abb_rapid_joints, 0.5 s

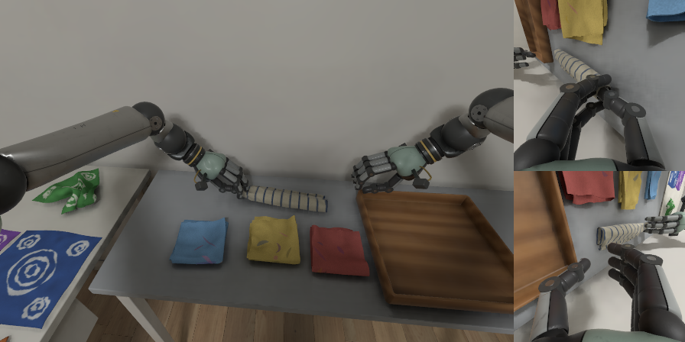R joints 96 47 -102 68 -63 47 32, 637 -231 90, 0 70 -71, 0 71 70, 26, tips 0 -23 145, 23 21 146, 0 21 146, -23 21 147. L joints 84 39 -89 74 -56 33 42, 638 96 44, 0 -73 -68, 1 68 -73, 0, tips 0 5 145, 23 8 143, 0 -10 149, -23 7 143. Torso joints 612. Base. Camera 140 7 547, 75 7 -66, 9 -100 0
T_ROB_R: MoveAbsJ [96.4,46.8,-101.5,68.4,-63.0,47.0,32.3], vmax, fine, tool0;
T_ROB_R: g_MoveTo 26.1;
T_ROB_R: Set_thumb [0.0,-22.6,144.9];
T_ROB_R: Set_index [23.0,20.8,146.4];
T_ROB_R: Set_middle [0.0,21.2,146.5];
T_ROB_R: Set_ring [-23.0,20.7,146.6];
T_ROB_L: MoveAbsJ [83.8,38.8,-89.1,74.0,-55.7,33.5,42.3], vmax, fine, tool0;
T_ROB_L: g_MoveTo 0.0;
T_ROB_L: Set_thumb [0.0,5.0,145.1];
T_ROB_L: Set_index [23.0,7.6,142.9];
T_ROB_L: Set_middle [0.0,-10.1,149.4];
T_ROB_L: Set_ring [-23.0,7.1,143.2];
Set_torso [612.1];
Set_base [0.0,0.0,0.0];

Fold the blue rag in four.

T_ROB_R: g_MoveTo 26.3;
T_ROB_R: Set_thumb [0.0,-22.5,144.9];
T_ROB_R: Set_index [23.0,20.9,146.4];
T_ROB_R: Set_middle [0.0,20.4,146.4];
T_ROB_R: Set_ring [-23.0,20.0,146.5];
T_ROB_L: MoveAbsJ [84.2,40.6,-89.6,73.4,-56.7,35.1,40.3], vmax, fine, tool0;
T_ROB_L: Set_thumb [0.0,-10.2,136.9];
T_ROB_L: Set_index [23.0,7.9,142.7];
T_ROB_L: Set_middle [0.0,6.2,142.9];
T_ROB_L: Set_ring [-23.0,7.0,143.2];
